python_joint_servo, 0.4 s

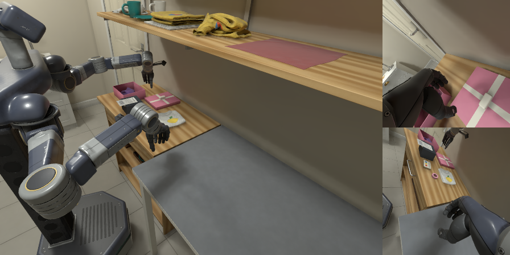R joints 71 93 -80 104 113 -66 -30, 439 -211 949, 1 0 -100, 48 87 0, 35, tips 15 21 125, 21 72 125, 4 72 125, -13 72 122, -28 74 109. L joints 54 88 -80 70 48 -102 92, 552 475 924, 0 0 -100, -11 -99 0, 60, tips 15 -9 124, 21 -85 125, 4 -84 125, -12 -85 122, -26 -84 111. Torso joints 478. Base. Camera 335 -876 1495, 30 77 -57, 94 -34 4
right.servo_j([1.241, 1.632, -1.396, 1.821, 1.976, -1.145, -0.516])
right.gripper.move(0.035)
right.move_thumb(0.015, 0.021, 0.125)
right.move_index(0.021, 0.072, 0.125)
right.move_middle(0.004, 0.072, 0.125)
right.move_ring(-0.013, 0.072, 0.122)
right.move_little(-0.028, 0.074, 0.109)
left.servo_j([0.936, 1.542, -1.400, 1.216, 0.832, -1.784, 1.610])
left.gripper.move(0.060)
left.move_thumb(0.015, -0.009, 0.124)
left.move_index(0.021, -0.085, 0.125)
left.move_middle(0.004, -0.084, 0.125)
left.move_ring(-0.012, -0.085, 0.122)
left.move_little(-0.026, -0.084, 0.111)
torso.move(0.478)
base.move(0.000, 0.000, 0.000)

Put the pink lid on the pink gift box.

right.servo_j([1.242, 1.630, -1.396, 1.822, 1.976, -1.145, -0.516])
right.gripper.move(0.036)
right.move_middle(0.004, 0.073, 0.125)
left.servo_j([0.608, 1.527, -1.393, 0.792, 0.786, -1.844, 1.785])
left.move_ring(-0.012, -0.085, 0.121)
left.move_little(-0.028, -0.087, 0.110)
